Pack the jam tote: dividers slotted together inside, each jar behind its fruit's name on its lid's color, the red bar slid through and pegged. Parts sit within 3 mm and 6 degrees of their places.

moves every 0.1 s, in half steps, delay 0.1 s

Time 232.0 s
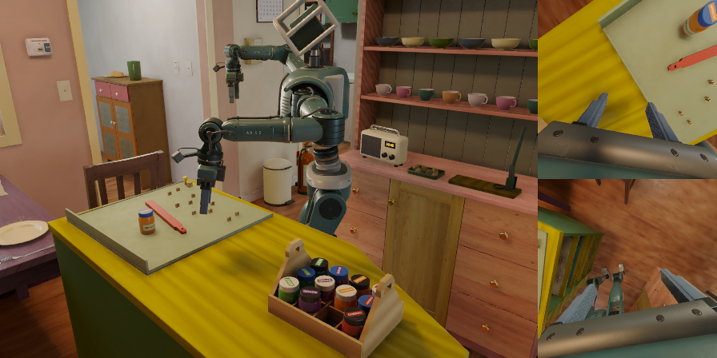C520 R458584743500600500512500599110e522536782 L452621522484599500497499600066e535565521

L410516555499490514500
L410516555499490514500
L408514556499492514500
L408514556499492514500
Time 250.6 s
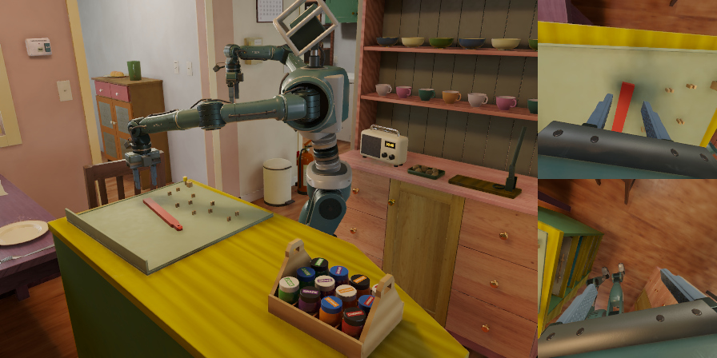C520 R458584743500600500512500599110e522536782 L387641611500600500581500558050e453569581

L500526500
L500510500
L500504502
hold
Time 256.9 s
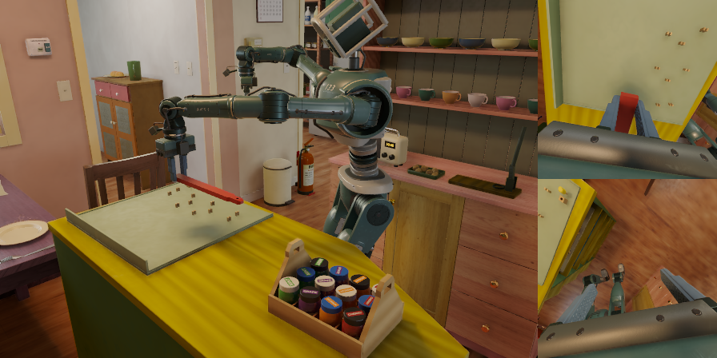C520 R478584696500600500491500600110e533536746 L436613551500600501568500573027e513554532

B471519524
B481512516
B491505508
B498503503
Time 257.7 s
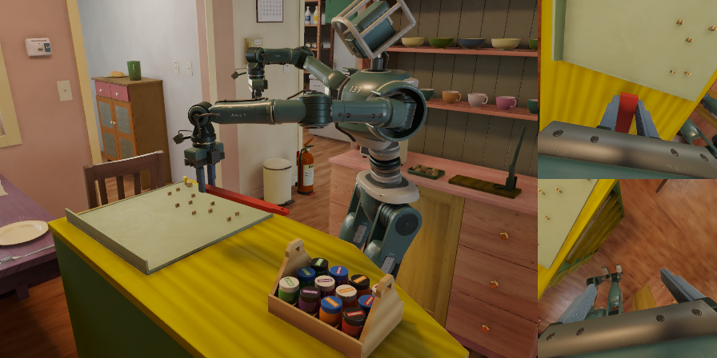C520 R486584679500600500483500599110e536537732 L456613531500600500562500579027e531554519

B491527519
B491530521
B490533524
B490535526
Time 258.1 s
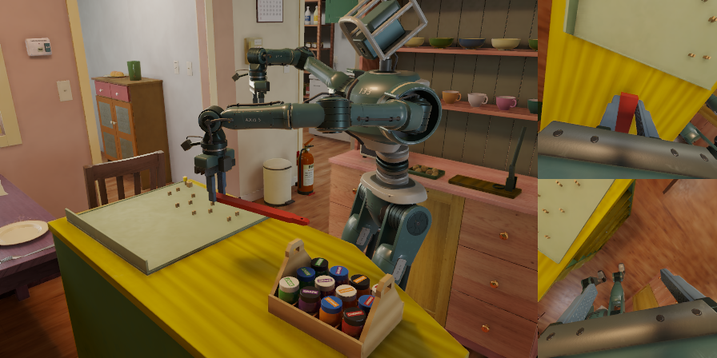C520 R488584664500600500479500598110e535537722 L465613515500600500558500581027e540554508

B489537527
B489538527
B488538527
B488537527
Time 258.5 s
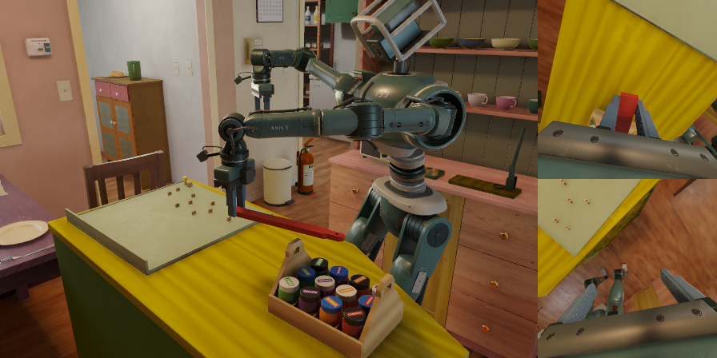C520 R493584638500600500470500595110e535537697 L483613488500600500551500586027e560554485

B489536526
B491534524
B492531522
B492527520
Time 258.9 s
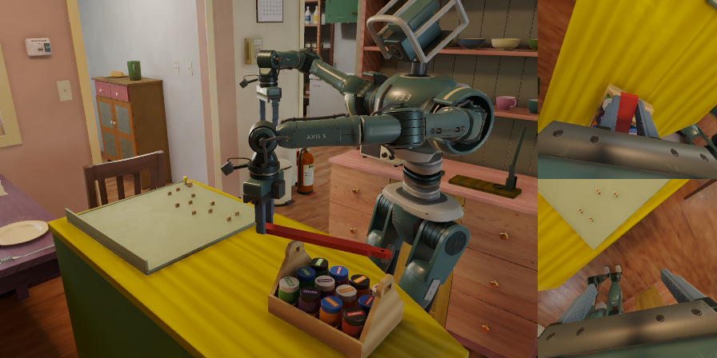C520 R499584617500600500463500593110e536537679 L500613466500600500544500590027e577554469

B493523517
B494518513
B496513510
B498508506
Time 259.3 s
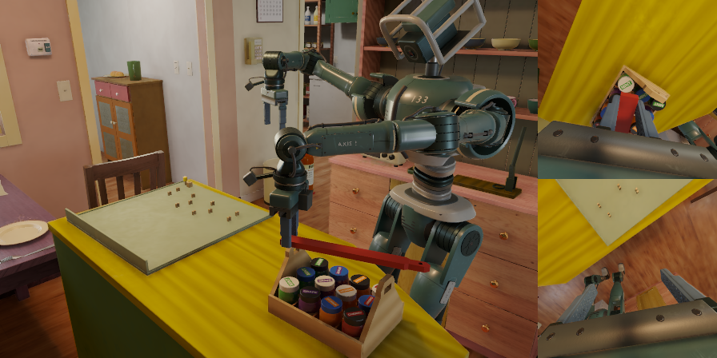C520 R503584603500600500459500591110e538537669 L511613453499600500540500592027e587554461

hold
hold
hold
hold
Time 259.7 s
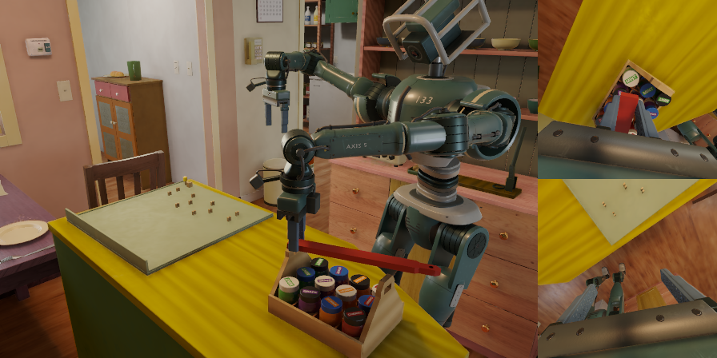C520 R504584602500600500458500591110e538537668 L513613451500600500539500592027e588554460

hold
L508500494
L518498487500498500500
L535496475500492500500
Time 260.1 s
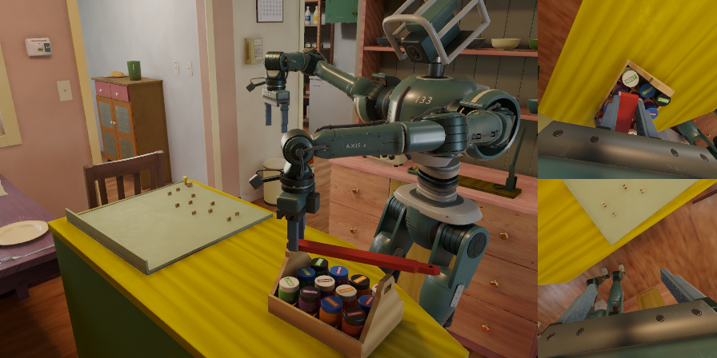C520 R504584602500600500458500591110e538537668 L514613451500600500539500592027e589554459

L551494462500482500500
L558494458500474498500
L557494460500466498500
L551496464500462498500
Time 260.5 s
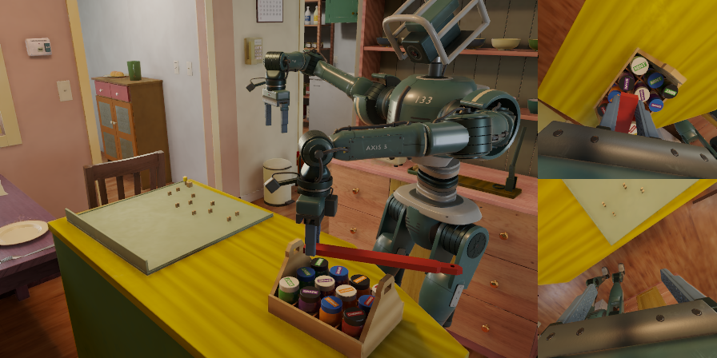C520 R504584602500600500458500591110e538537668 L523612444499600500529500596027e597553452

L547496464500462500500e547490476
L547496466500462500500
L547496466500462498500
L547498468500462498500
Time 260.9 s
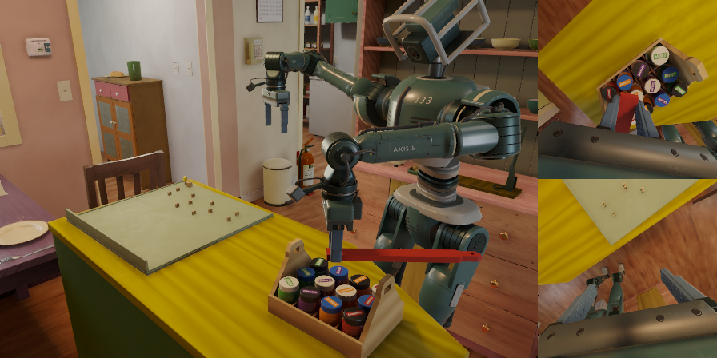C520 R504584602500600500458500591110e538537668 L534611436499600500498500600027e610552446

L545496466500462498500
L545496466500462500500
L545496466500462500500
L547496468500462500500
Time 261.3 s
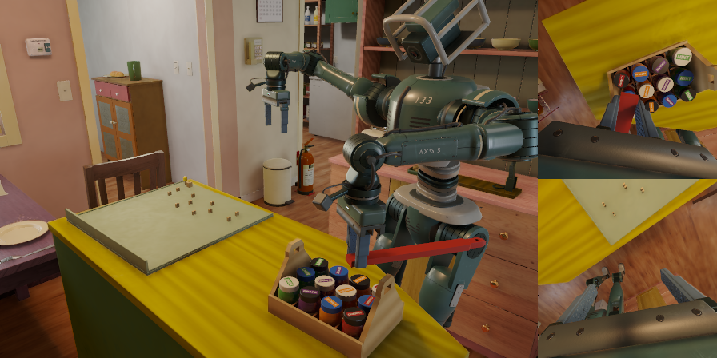C520 R504584602500600500458500591110e538537668 L542610430500600500474500597027e616552443

L547496468500462498500e540496490
L547496466500462498500e540494492
L545496466500464500500
L545496468500462500500
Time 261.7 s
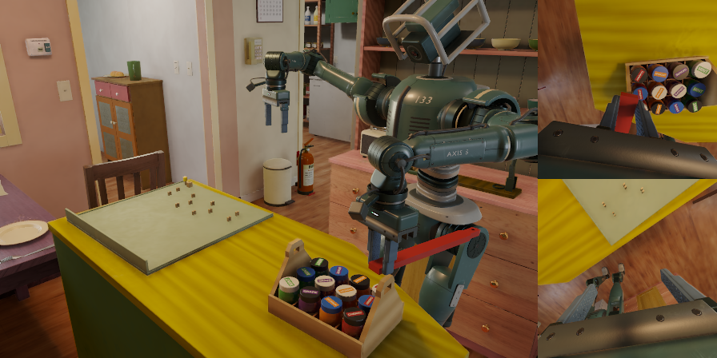C520 R504584602500600500458500591110e538536668 L552610423500600500448500586027e625552441

L545496468502462498500
L547496466502462498500
L547496466500462500500
L545496466500462500500
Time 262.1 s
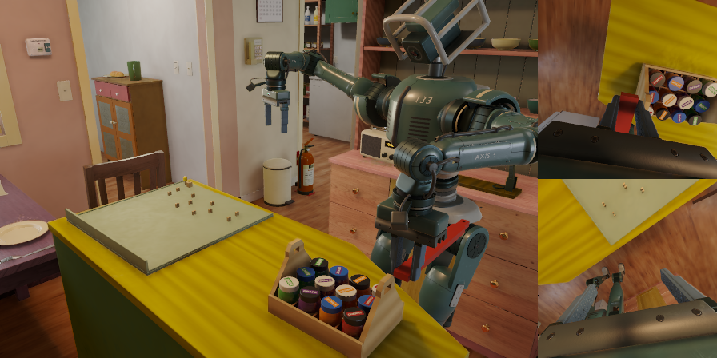C520 R504584602500600500458500591110e538537668 L563609416500600500424500565027e635553439

L547496468500462500500
L547496468500462500500
L547496468500462500500
L545496466500462498500
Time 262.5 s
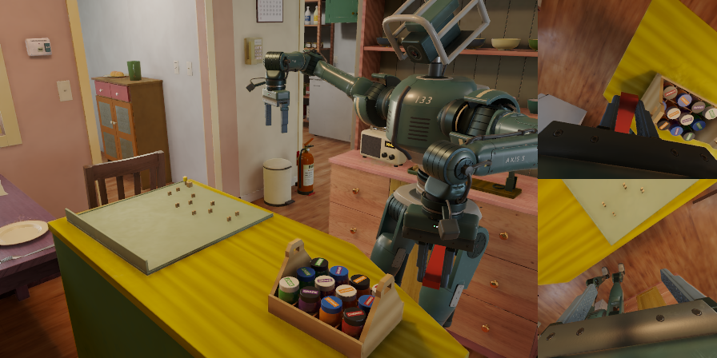C520 R504584602500600500458500591110e538537668 L571608410499600500411499545027e640554439

L545496466500462498500e524500501
L547496466500462500500e526498501
L547496468502462500500
L547496468502462500500
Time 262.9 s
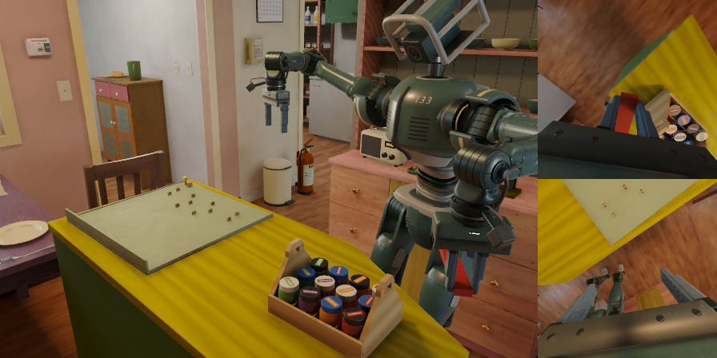C520 R504584602500600500458500591110e538537668 L582608402499600500401500516027e648555439

L545496468500462500500
L545498468500462500500
L545498468500462500500
L547500468500462500500
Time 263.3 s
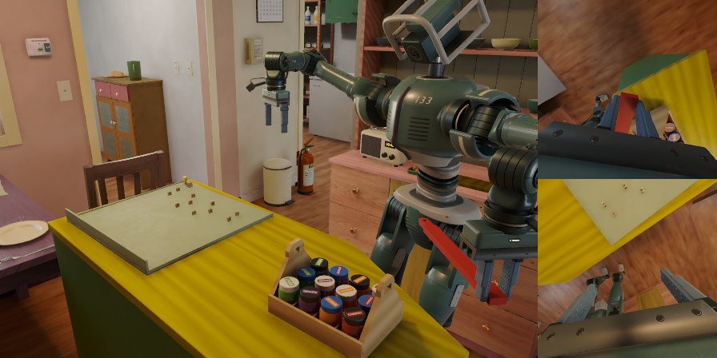C520 R504584602500600500458500591110e538537668 L591607395499600500401500487027e652556440

L545504468500462500500
L547508466500462500500
L545512468500462500500
L543518470500462500500
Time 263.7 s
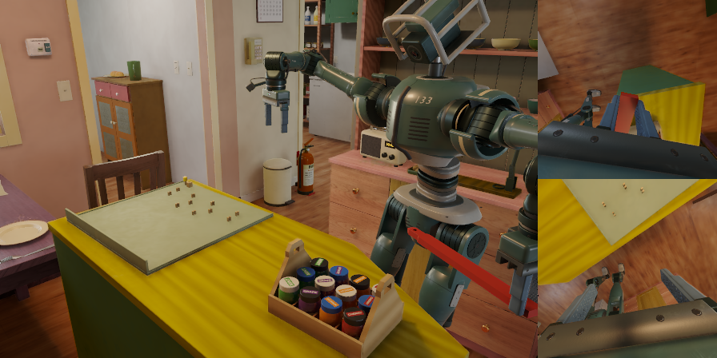C520 R504584602500600500458500591110e538537668 L600608389499600500407500464027e655558440

L541524470500462500500
L537530473502464500500
L533536477500468500500
L525542483500474500500
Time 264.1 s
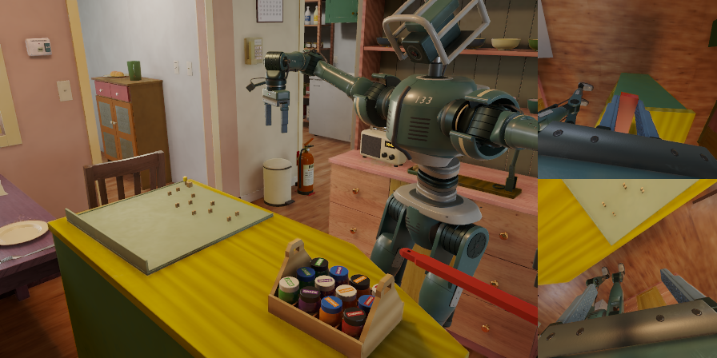C520 R504584602500600500458500591110e538537668 L608613383499600500420500440027e656559440

L518542487500480500500
L512540492500486500500
L506538494500492500500
L504530498500496502500
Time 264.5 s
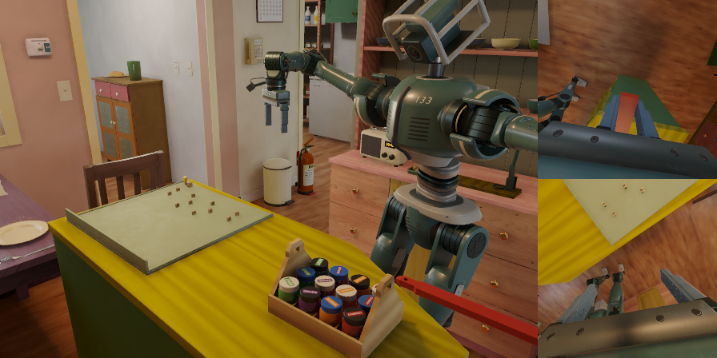C520 R504584602500600500458500591110e538537668 L612622380500600500431500428027e656561440

L502522500500498502500
L500512500
hold
L500500500
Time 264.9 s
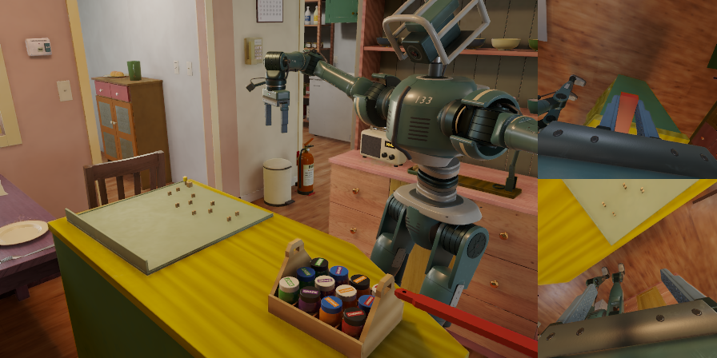C520 R504584602500600500458500591110e538537668 L613627379499600500432499427027e656562440

hold
hold
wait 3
L498498502
hold
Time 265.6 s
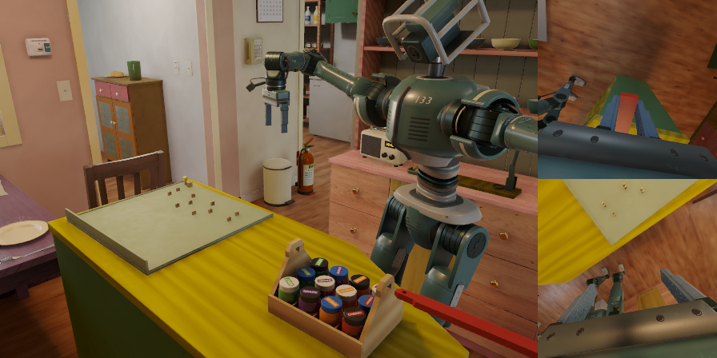C520 R504584602500600500458500591110e538537668 L613627379499600500432499427027e656562440

hold
hold
L496500504
L492500508
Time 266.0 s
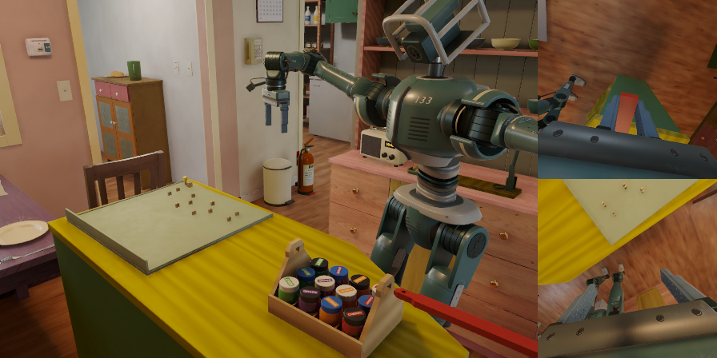C520 R504584602500600500458500591110e538537668 L612626380499600500432499427027e656562440

L486500513502500500500
L485500517
L483500517502500502500
L485500515e500492502
